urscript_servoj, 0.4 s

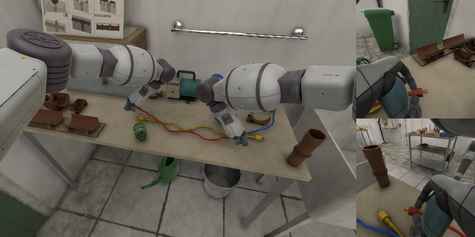R joints 120 12 -118 76 -81 107 48, 733 -110 47, 26 -44 -86, -91 -41 -7, 5, tips 22 38 134, 27 72 134, 9 56 79. L joints 119 32 -119 64 -92 105 28, 804 422 47, 19 48 -86, 97 -25 7, 6, tips 22 -38 134, 28 -72 134, 9 -56 78. Torso joints 415. Base. Head 16 43. Camera 225 23 591, 70 19 -69, 27 -96 0
servoj([2.0964, 0.2128, -2.0564, 1.3236, -1.4107, 1.8658, 0.8446]) # right
rq_move(245) # right
set_thumb([0.022, 0.038, 0.134]) # right
set_index([0.027, 0.072, 0.134]) # right
set_middle([0.009, 0.056, 0.079]) # right
servoj([2.0784, 0.5499, -2.0720, 1.1148, -1.5987, 1.8338, 0.4866]) # left
rq_move(243) # left
set_thumb([0.022, -0.038, 0.134]) # left
set_index([0.028, -0.072, 0.134]) # left
set_middle([0.009, -0.056, 0.078]) # left
set_torso([0.415])
set_base([0.000, 0.000, 0.0000])
set_head([0.2714, 0.7563])

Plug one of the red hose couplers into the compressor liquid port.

servoj([2.2039, 0.2943, -2.0379, 1.4646, -1.4890, 1.8304, 0.7271]) # right
rq_move(255) # right
set_thumb([0.027, 0.064, 0.120]) # right
set_index([0.032, 0.049, 0.120]) # right
set_middle([0.009, 0.055, 0.080]) # right
servoj([2.2061, 0.5872, -2.0694, 1.2894, -1.6262, 1.8232, 0.4361]) # left
rq_move(255) # left
set_thumb([0.026, -0.053, 0.127]) # left
set_index([0.029, -0.061, 0.129]) # left
set_middle([0.009, -0.056, 0.079]) # left
set_torso([0.416])
set_base([0.000, 0.000, -0.0002])
